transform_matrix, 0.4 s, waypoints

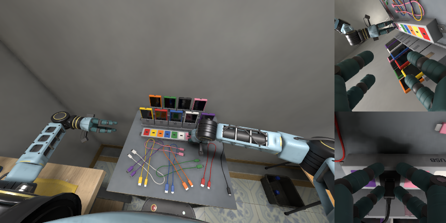R 452 -113 54, 35 -2 -94, -1 100 -2, 14, tips 19 -15 131, 19 15 131, -19 12 130, -19 -15 132. L 407 323 155, 11 -97 -21, 58 23 -78, 42, tips 19 29 131, 19 -29 131, -19 -29 131, -19 29 131. Base. Camera 129 11 621, 66 8 -74, 13 -99 0
right matrix: -0.937 -0.011 0.349 0.452 -0.019 1.000 -0.019 -0.113 -0.348 -0.024 -0.937 0.054; gripper: 0.014; thumb: 0.019 -0.015 0.131; index: 0.019 0.015 0.131; middle: -0.019 0.012 0.130; ring: -0.019 -0.015 0.132
left matrix: -0.806 0.582 0.107 0.407 0.037 0.230 -0.972 0.323 -0.591 -0.780 -0.207 0.155; gripper: 0.042; thumb: 0.019 0.029 0.131; index: 0.019 -0.029 0.131; middle: -0.019 -0.029 0.131; ring: -0.019 0.029 0.131
base: 0.000 0.000 0.000

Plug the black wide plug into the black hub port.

right matrix: -0.940 -0.011 0.341 0.452 -0.022 0.999 -0.029 -0.113 -0.340 -0.034 -0.940 0.048; middle: -0.019 -0.002 0.124; ring: -0.019 0.001 0.125
left matrix: -0.807 0.581 0.107 0.408 0.037 0.231 -0.972 0.323 -0.590 -0.780 -0.208 0.155
